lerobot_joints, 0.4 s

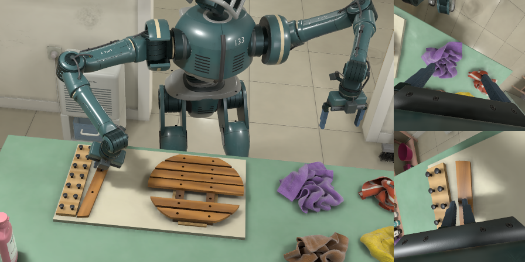R joints 102 68 -121 99 -89 98 -136, 350 -439 829, -42 -24 -88, 18 92 -34, 15. L joints -30 129 32 100 122 -80 28, 438 338 1018, 0 0 -100, 0 100 0, 110. Torso joints 323. Base. Camera 1766 -457 2218, -73 18 -66, 18 98 6
{"right_j1.pos": 101.8, "right_j2.pos": 67.9, "right_j3.pos": -120.9, "right_j4.pos": 98.8, "right_j5.pos": -89.0, "right_j6.pos": 98.4, "right_j7.pos": -135.9, "right_grip.pos": 14, "left_j1.pos": -30.2, "left_j2.pos": 129.0, "left_j3.pos": 31.8, "left_j4.pos": 100.1, "left_j5.pos": 122.1, "left_j6.pos": -80.4, "left_j7.pos": 28.1, "left_grip.pos": 100, "t1.pos": 323.1, "forward.pos": 0.0, "left.pos": 0.0, "turn_left.pos": 0.0}

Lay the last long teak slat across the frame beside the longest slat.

{"right_j1.pos": 104.4, "right_j2.pos": 75.9, "right_j3.pos": -116.7, "right_j4.pos": 101.5, "right_j5.pos": -90.2, "right_j6.pos": 90.4, "right_j7.pos": -139.6, "right_grip.pos": 39, "left_j1.pos": -30.2, "left_j2.pos": 129.0, "left_j3.pos": 31.8, "left_j4.pos": 100.1, "left_j5.pos": 122.1, "left_j6.pos": -80.4, "left_j7.pos": 28.0, "left_grip.pos": 100, "t1.pos": 323.2, "forward.pos": 0.0, "left.pos": -0.1, "turn_left.pos": 0.0}
